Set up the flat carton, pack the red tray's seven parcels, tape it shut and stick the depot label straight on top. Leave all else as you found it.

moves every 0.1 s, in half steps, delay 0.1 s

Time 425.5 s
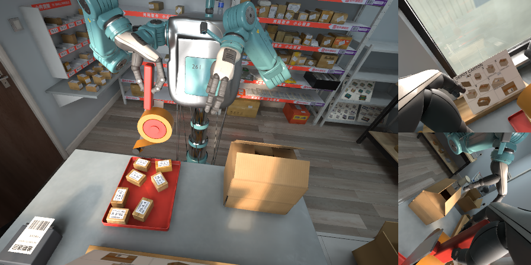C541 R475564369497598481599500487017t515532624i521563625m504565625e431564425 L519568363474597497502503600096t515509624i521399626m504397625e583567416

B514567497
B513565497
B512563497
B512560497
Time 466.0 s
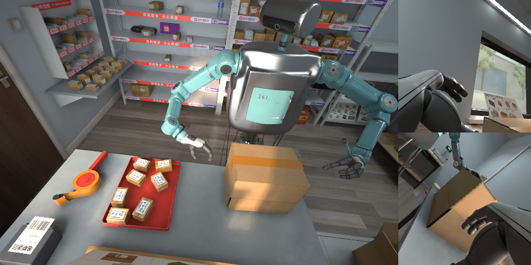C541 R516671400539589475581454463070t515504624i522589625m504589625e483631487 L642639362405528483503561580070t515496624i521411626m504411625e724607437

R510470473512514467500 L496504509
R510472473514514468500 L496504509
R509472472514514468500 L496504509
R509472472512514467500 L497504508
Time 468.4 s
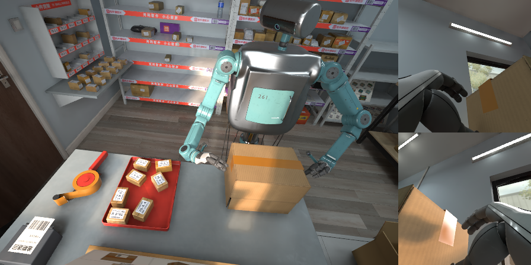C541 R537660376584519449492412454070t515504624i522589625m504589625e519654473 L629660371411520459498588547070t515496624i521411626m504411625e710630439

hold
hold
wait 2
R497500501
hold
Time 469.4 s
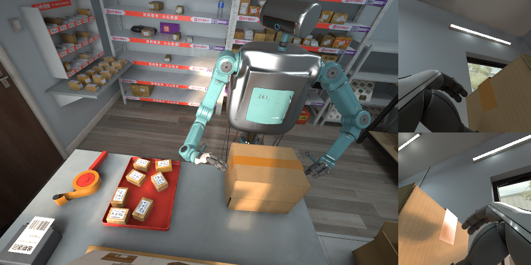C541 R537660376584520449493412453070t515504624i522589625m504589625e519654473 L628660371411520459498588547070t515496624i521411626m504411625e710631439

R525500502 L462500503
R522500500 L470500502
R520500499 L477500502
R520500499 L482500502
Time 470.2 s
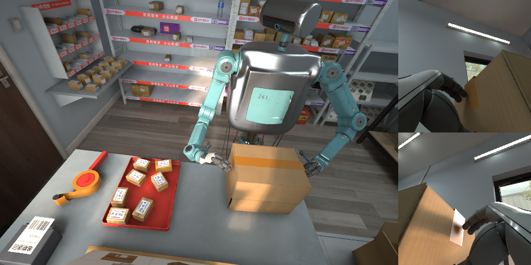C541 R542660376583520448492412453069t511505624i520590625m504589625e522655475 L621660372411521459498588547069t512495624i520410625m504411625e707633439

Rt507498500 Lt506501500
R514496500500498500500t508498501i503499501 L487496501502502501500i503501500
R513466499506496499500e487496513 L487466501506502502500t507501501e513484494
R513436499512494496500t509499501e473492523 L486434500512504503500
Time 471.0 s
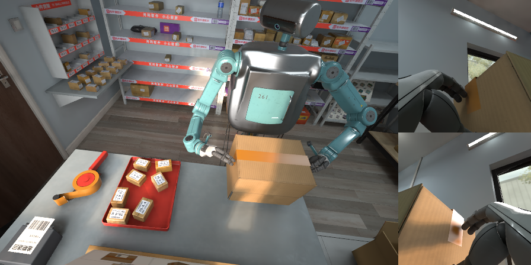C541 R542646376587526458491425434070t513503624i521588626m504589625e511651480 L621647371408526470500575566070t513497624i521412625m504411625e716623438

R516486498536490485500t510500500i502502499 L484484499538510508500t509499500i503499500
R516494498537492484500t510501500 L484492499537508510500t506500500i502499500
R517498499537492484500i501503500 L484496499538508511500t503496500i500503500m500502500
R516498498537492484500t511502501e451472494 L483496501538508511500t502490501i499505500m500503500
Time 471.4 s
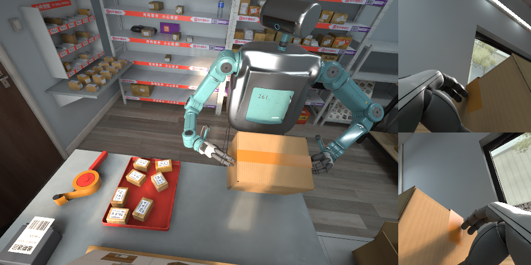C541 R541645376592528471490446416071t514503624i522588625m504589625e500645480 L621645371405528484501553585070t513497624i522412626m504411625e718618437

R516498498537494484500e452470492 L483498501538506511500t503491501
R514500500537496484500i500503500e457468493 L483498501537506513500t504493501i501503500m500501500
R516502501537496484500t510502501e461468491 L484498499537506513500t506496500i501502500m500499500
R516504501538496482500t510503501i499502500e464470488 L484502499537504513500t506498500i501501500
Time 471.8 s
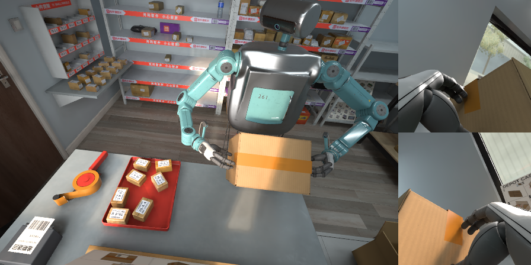C541 R541644376595525481490468406072t515503624i523590625m504589625e491640479 L620645371403525495503531595066t509494624i520413625m504414625e720616436

R514506500538498482500e467470488 L483504501537502513500i501500500m500498500
R514508500538502482500t508503500i499501500e469470489 L483504501537500513500t506499501
R516508501538504482500t501504500i499498500m500499500e471468490 L486506500537500513500
R518510502537504484500t498511500i499493500m500497500e472468488 L486506500539498514500i501499500
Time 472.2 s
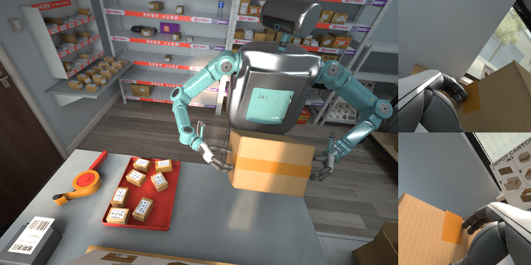C541 R541645376598517490490499400074t518501624i521591625m504589625e482631475 L620646371402518504504501600068t508495623i520413625m504412625e720612433

R516510501537504484500t498518500i499489500m500495500e474470488 L487508498540496512500t507499501
R516512501537506484500t500518500i500489500e476470486 L486508500538496511500t508499501
R518510502537506484500t503512500i500496500m500499500 L487508498537496513500
R518510502537506484500t505497501i501506500m500502501 L486512500539498514500
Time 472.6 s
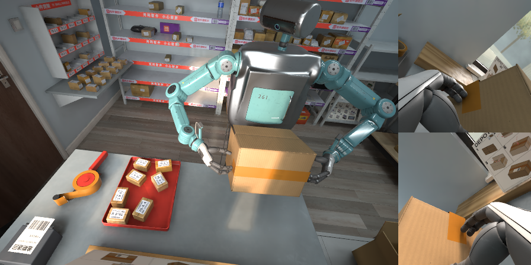C541 R540647376599509493491523403056t510511624i521580625m504585625e478626473 L619647371401510506504476597067t509493624i521411625m504412625e720610432

R518514502537508484500t507490501i500509500m500505500 L487514498538496511500m500499500
R518516502538510487500t508489501m500504500 L487514498538496508500
R519516503538510487500t508493501 L488516497538494508500
R521518504538512489500i500501500 L490518493536490507500t503498501
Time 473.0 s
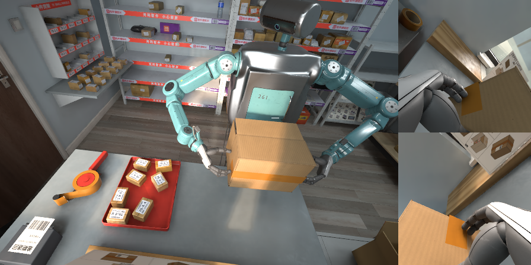C541 R540649376600500491492549413072t514501624i521589625m504587625e474621470 L618649372400501506505450587071t513497624i521411625m504412625e720607428

R520522506538514489500t505501501m500504501 L492522494537490505500
R522522507538514489500 L492524494538490504500e491548525
R524522507537514491500t504506501m500505502 L494526491538488504500e490556529
R529524507539514492500t504508501m499506502 L497530491538488504500e488546521
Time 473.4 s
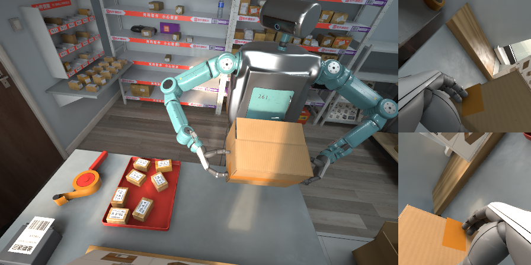C541 R538653376598494483492571430076t517497624i521589625m505586624e472616468 L617652372400495499503428570072t514499624i521412625m504413624e719609428

R527524506540514493500t502509500 L496528488537486503500e486534510
R524524507540514493500t501508500m499504501 L493526493538486501500e487528506
R522524507539514495500t499506500 L489526495538486501500
R520524506539514495500t497504500 L487524498536488500500
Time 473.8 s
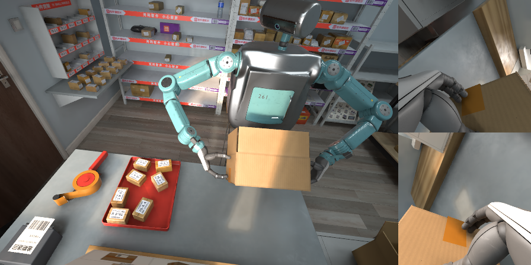C541 R539658377596494471492589456071t520505624i521589625m505594626e470611464 L619659371401494488500410544071t518497624i521412625m504411624e718614431

R518524505539514495500t496503500m499497500 L486524500537488498500
R518524505538512497500t495502501m498496500 L486522500538488497500
R517524504538512497500t494501501m498494500 L483522501537486495500
R517524504538512497500t493501501m499493500 L483522501537486495500
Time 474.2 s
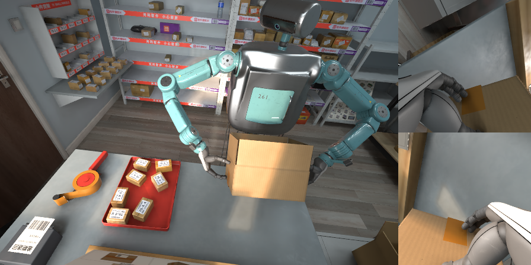C541 R539664377592500461493598482071t520506625i521589625m504594625e469608460 L619664370402500478496402518070t519496624i521412625m504410625e716616430

R517524504538512497500t492501500m500493500 L483524501537488495500
R516524501539512499500t491501500m500492500 L482524502537490495500
R517524499539512499500 L482526502538488494500
R517526499539512499500t491502499m500493500 L482526502537488491500
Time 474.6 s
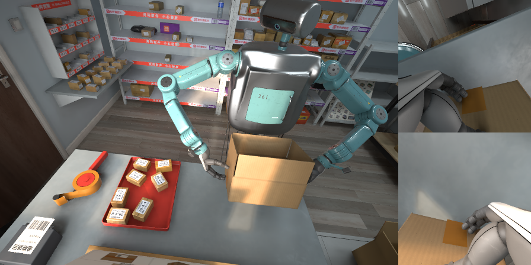C541 R539670377588510453495599511071t518504625i521589625m504591625e470608456 L619670370405509470493401490070t519496625i521412625m505410625e714618428

R517526499538510501500m500494500e512502464 L482526502537490491500
R517530499538510501500t491503499e513504463 L482530502537490491500
R517538499535510502500m500495501 L483538501537490491500
R516546498532510502500t491503500 L482546502534492492500
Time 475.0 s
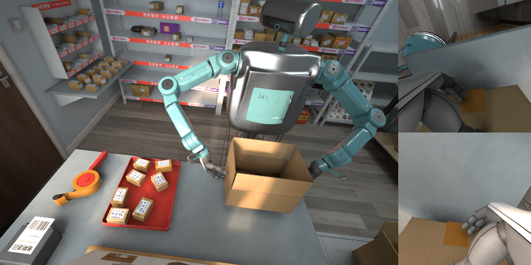C541 R539676378584522450497594535070t516504624i521589625m504588625e472608452 L618676370408522467490406467070t520495625i521412625m505410625e711620425

R516542498522506503500 L482542502521496494500
R517532497m499497501 L482532502509498497500
R519520500504498501500m499499500 L483520503
Rm499501500 L484508502503502499500
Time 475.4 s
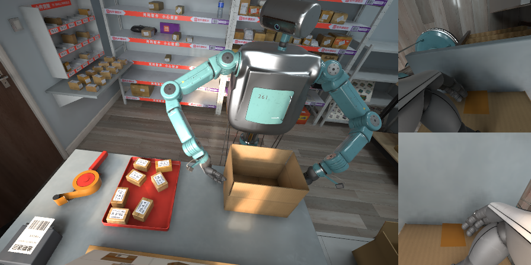C541 R538684378581528449498589546069t514503624i521589625m504584625e475612448 L618684370410529466489412455072t518499624i521412625m505412625e706623422

Rm499504501 Lm499499501
Rt494506500m499505501 Lt498494500
R517502499m499506501 L484502502i500501500
R504498501499496502500t495507500m499508501 L497496501500502500500
R490488501494494501500m499508500 L513486499494504501500
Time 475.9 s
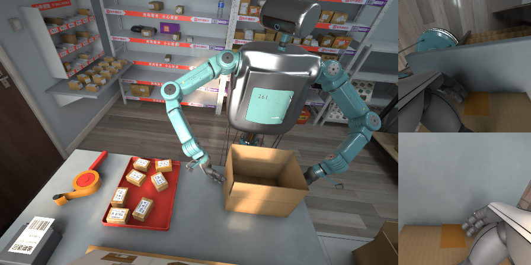C541 R538684378582528450498589546070t513503624i521589625m504587626e475612448 L618684370410529467488412455070t517497624i521412625m505412625e706623422

R477460502484492502500t497506500 L524460497483506503500t498497500e531472511
R469436503473492501500t502501500m501500499 L531438497474508507500t499501500i500498500
R472442503467490500500t505497500m501498500 L528442497468510508500
R477460502466488501500t505496500 L523458498467512507500i500499500
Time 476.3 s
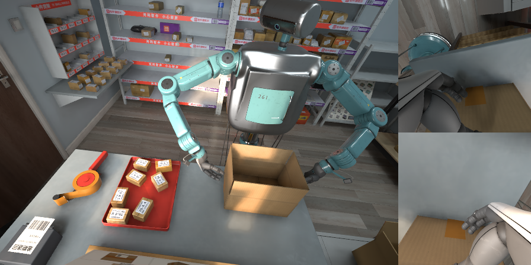C541 R533673378585520451496595530067t511507624i521589625m504591625e470607454 L624674370407520468490405471069t515495624i521411625m504411625e713617426

R480472501466488501500 L519470496465512506500
R481474500466488501500 L518476495465512506500
R483476501466488501500t501499500 L518478498465512506500
R483478501464488500500 L518478498465512506500
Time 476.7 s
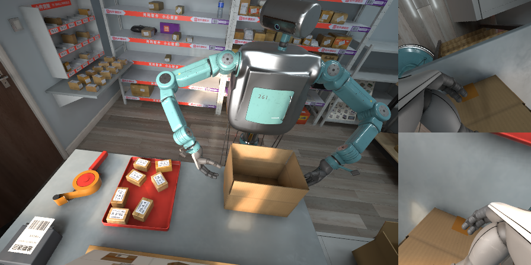C541 R530668378588510454493599508069t514505624i521589625m504589625e468605459 L627668369404510472492401494070t515495624i521411625m504411625e717615430

R483478501466488501500 L517478497466512504500
R481478500467488502500 L517478497466512504500t500502500i500498500m500498500
R483480501467490502500 L517478497466512504500t500508500i500492500m500492500
R483482501469490503500 L518478498466514501500t500513500i500487500m500487500
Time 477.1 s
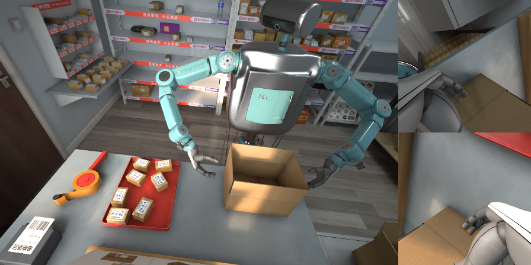C541 R526663379592500461492598482070t515504624i521589625m504589625e467604464 L631663369402501480495402520072t515496624i521410625m504410625e720613435

R483482501473490504500 L518478498465516498500t500514499i500489500m500485500
R483482501476492503500 L518480498466516497500i500492499
R483484501479492503500 L518480498467514495500t500504499i500496499
R483486501481494504500 L518480498468514493500
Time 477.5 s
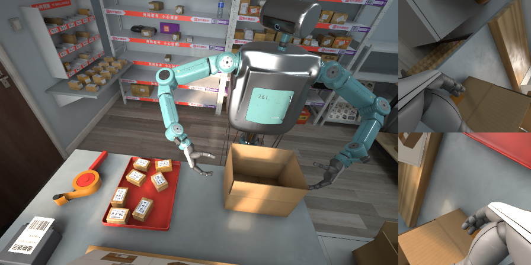C541 R522658379595496469491592461070t515504624i521589625m504589625e467604468 L635658369400499492497412547096t515511623i521395625m504394626e723612440

R484486499479494506500 L518480498468516493500
R486486500479494506500 L518480498467516492500
R484486502481494504500 L520480499467516492500
R483486501481494504500 L520480499467516492500
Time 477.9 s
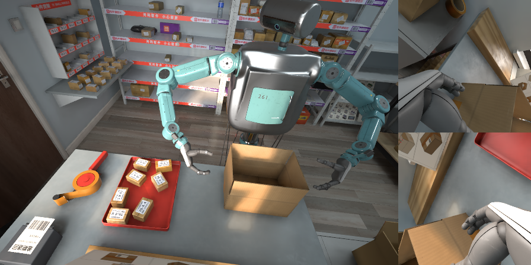C541 R519655380596495473490585448070t515504624i521589625m504589625e467604470 L639653369400505504499426567096t515512623i521394624m504394626e724612443

R483486501481494504500e502510511 L518480498468516493500
R483486501481494504500e506516513 L517478499468516493500
R483488501482494505500e506518513 L517478499467516492500
R483486501482494505500e507518512 L518480498467516492500
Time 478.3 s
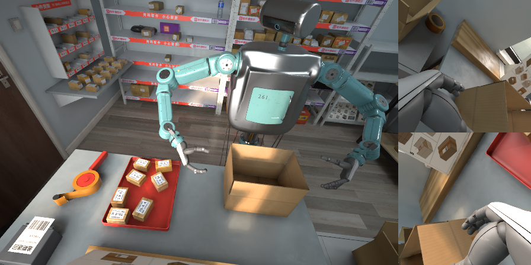C541 R515652380598495479490576436070t515504624i521589625m504589625e467607473 L643649369402512513504444583096t515512623i521394624m504394626e725612445

R484486502481494504500e507520512 L518480498468516493500
R484486499481494504500e509522511 L518478498468516493500
R483486501481494504500e511524509 L517480499467516492500
R484486502482494505500e511524509 L516480501468516493500
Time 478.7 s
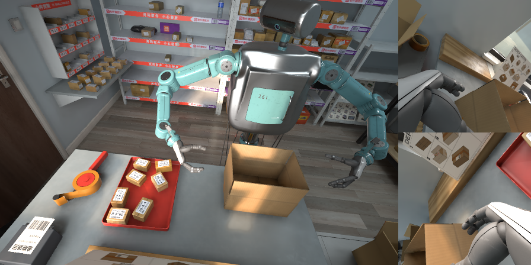C541 R511649380599496484490566425070t515504624i521589625m504589625e469611475 L647645369405522521512465593096t515512623i521394624m504394626e725613447

R490492501488496504500 L512488501481510497500
hold
hold
hold
hold
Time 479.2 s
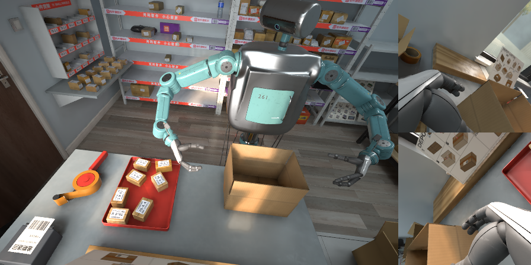C541 R510648380599497486491561422070t515504624i521589625m504589625e470613476 L649644369406525523516473595096t515512623i521394624m504394626e725614447

hold
hold
R503500499
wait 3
B500496503
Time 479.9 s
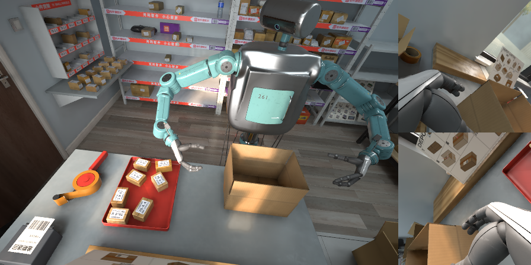C541 R510648380599497486491561422070t515504624i521589625m504589625e470613476 L649644369406525523516473595096t515512623i521394624m504394626e725614447

B500485512
B500470524
B500457535
B500448542
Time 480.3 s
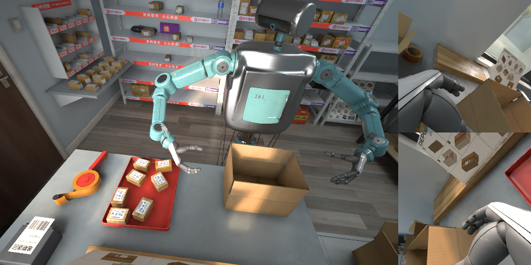C541 R506648375600497492496561421070t515504624i521589625m504589625e459613468 L645644374405525516509473596096t515512623i521394624m504394626e714614457

B500445545
B500447543
B500455537
B500466527
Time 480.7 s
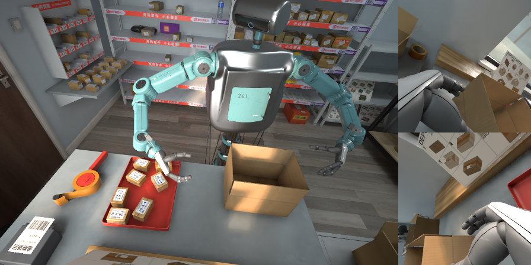C541 R497648367600497504505561421070t515504624i521589625m504589625e442613455 L635644381403526505498473596096t515512623i521394624m504394626e698614471

B500481515
hold
L506502502500500500500
hold
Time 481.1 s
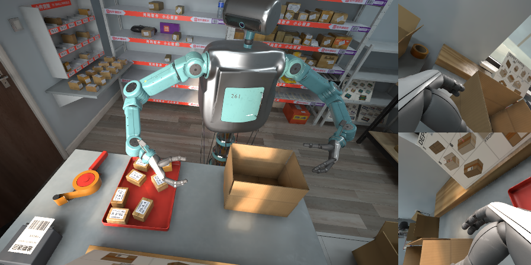C541 R495648363600497508508561422070t515504624i521589625m504589625e434613447 L632644383403526501494473596096t515512623i521394624m504394626e688613477

hold
L496498499
hold
hold
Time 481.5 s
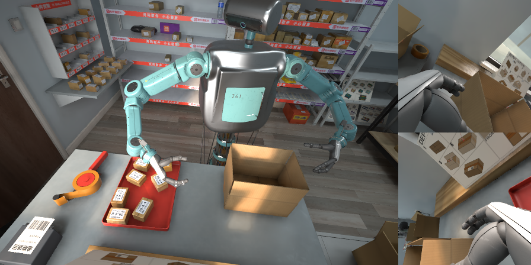C541 R495648363600497508508561422070t515504624i521589625m504589625e434613447 L632644383403526501494473596096t515512623i521394624m504394626e688613477

hold
R502500501499498502500
R505502503495494504500
R513506506487490508500e501498491
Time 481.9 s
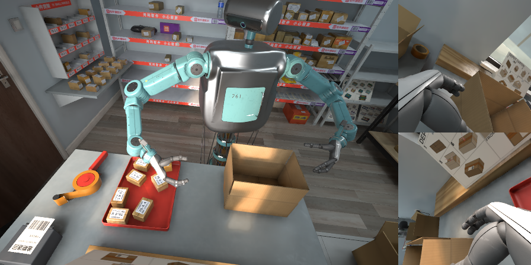C541 R495648364600498509509561421070t515504624i521589625m504589625e434613447 L632643383403526501494473596096t515512623i521394624m504394626e688613477

R521510509480484513500e501496484
R523510513473476518500e500494481
R525516517468470522500e503492478
R527518520462464525500e502488475
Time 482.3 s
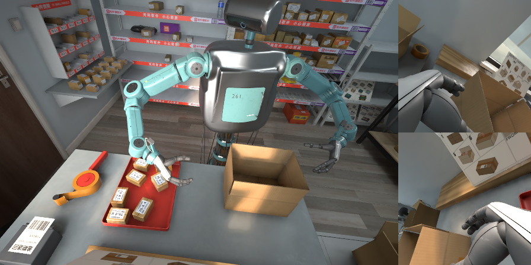C541 R500652367596514525516546413070t515504624i521589625m504589625e434612443 L632643383403526501494473596096t515512623i521394624m504394626e688613477

R525522524455458528500e502486472
R518526527450452529500e502484468
R511530527446448531500e502480468
R501532527443444532500e502476472
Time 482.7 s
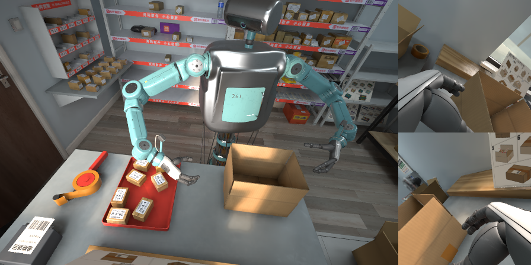C541 R503657372580541543537522410070t515504624i521589625m504589625e435610439 L632644383403526501494473596096t515512623i521394624m504394626e688613477

R491534528440440532500e500474474
R479534524440436530500e499472476
R470534521441432528500e499468476
R458532516441430528500e498466482
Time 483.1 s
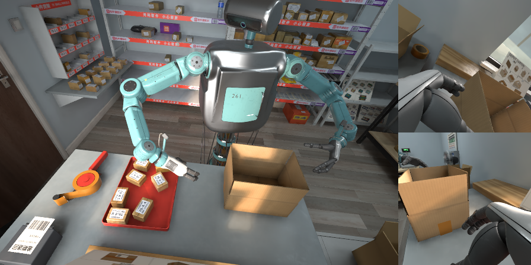C541 R498667379541580544576496435070t515504624i521589625m504589625e435603432 L632644383403526501494473596096t515512623i521394624m504394626e688613477

R451528513443430525500e498464482
R446524512447430522500e496466488
R438520510452430521500e497468491
R438518507458432520500e497470493
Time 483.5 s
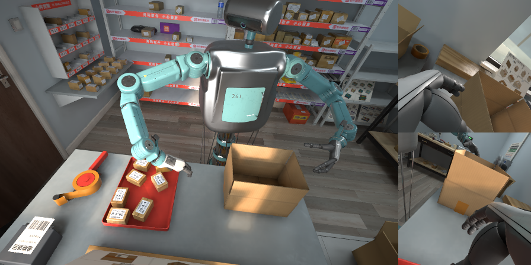C541 R487673380512596524597494478070t515504624i521589625m504589625e434597429 L632644383403526501494473596096t515512623i521394624m504394626e688613477

R439514505462436518500e496472499
R443510506467440514500e496472499
R446508505471444512500e495476504
R452506504476450511500e496480502
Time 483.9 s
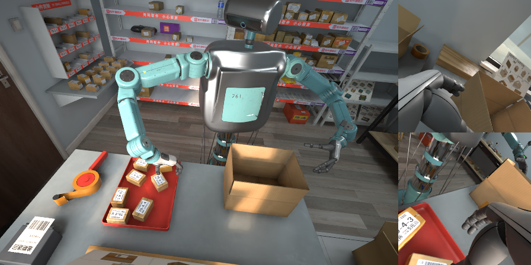C541 R474676380495600497597505524070t515504624i521589625m504589625e433591429 L632644383403526501494473596096t515512623i521394624m504394626e688613477

R459504504481458507500e497484501
R467502502485464504500e497488505
R473500504489472505500e497492505
R481500504492480504500e498492503
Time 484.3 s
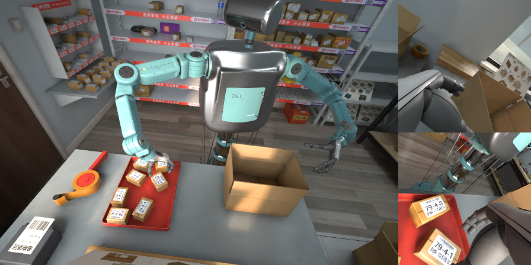C541 R464676381494598481584515552070t515504624i521589625m504589625e432587430 L632644383403526501494473596096t515512623i521394624m504394626e688613477

R489500502496488502500
R496500499499494502500
hold
R500500500500500500500
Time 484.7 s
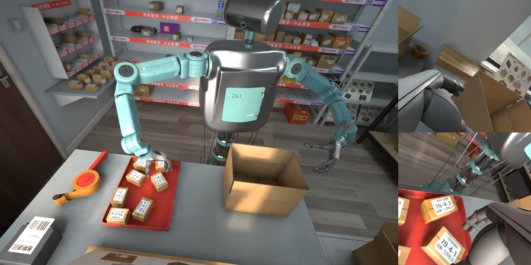C541 R463676381494598479580517557070t515504624i521589625m504589625e432586430 L632644383403526501494473596096t515512623i521394624m504394626e688613477

hold
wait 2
R500542500
R500582500
R500582500
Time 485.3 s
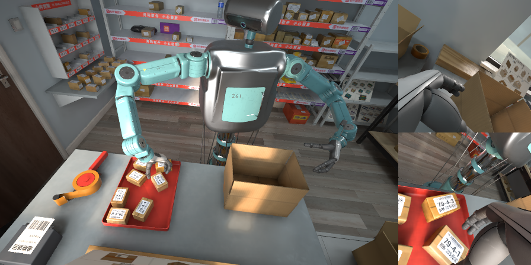C541 R463682381494598479580517557070t515504624i521589625m504589625e433587429 L632643383403526501494473596096t515512623i521394624m504394626e688613477

R498558499
R500530500
hold
hold
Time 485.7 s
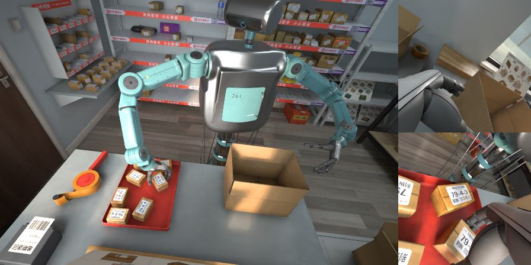C541 R463693381494598479580517557070t515504624i521589625m504589625e437593424 L632643383403526501494473596096t515512623i521394624m504394626e688613477

Rt500503500i500497500m500497500
Rt500509500i500492500m500492500
Rt500512500i500488500m500488500
Rt500512500i500488500m500488500
Rt500502500i500499500m500500499
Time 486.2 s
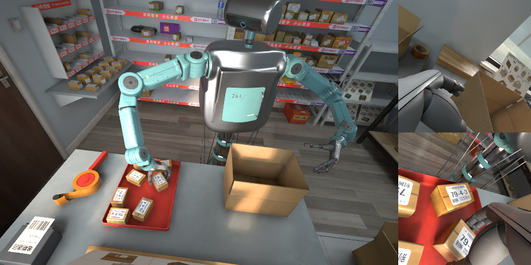C541 R463693381494598479580517557053t515512624i521581626m504581626e436593424 L632644383403526501494473596096t515512623i521394624m504394626e688613477

Rt500507499i500498499m500501499
Rt501514498i500494499m500499499
Rt501515498i500491499m500496499
Rt501515498i500488499m500493499
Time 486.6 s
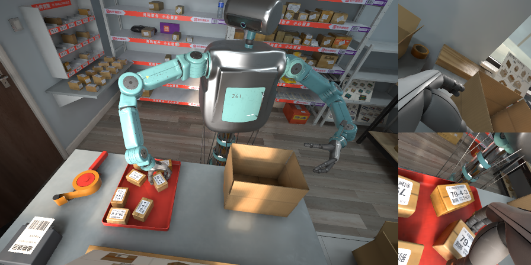C541 R463693381494598479580517557052t515514624i521581625m504582625e436593424 L632644383403526501494473596096t515512623i521394624m504394626e688613477

Rt501515498m500492499
hold
hold
R500456500
R503410499500502500500e475458534
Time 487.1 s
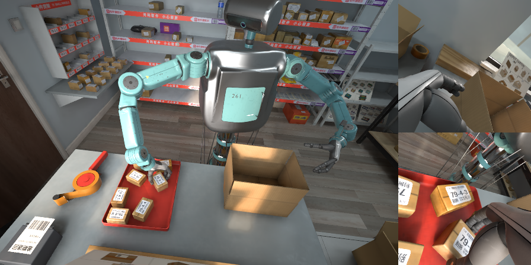C541 R463689381494598479580517557051t515514624i521580625m504580625e435591425 L632644383403526501494473596096t515512623i521394624m504394626e688613477

R518398498499506502500e477458535
R539410495501512503500
R563420489501518503500
R578428487499522504500
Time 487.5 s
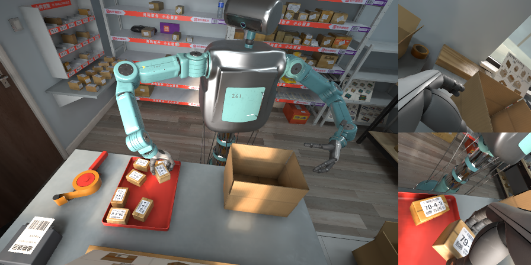C541 R469671380491597479584519551051t515514624i521580625m504580625e432585431 L632643383403526501494473596096t515512623i521394624m504394626e688613477

R585432487499524504500
R588434486499524504500
R589434485498524503500
R589434485499526502500e518472462
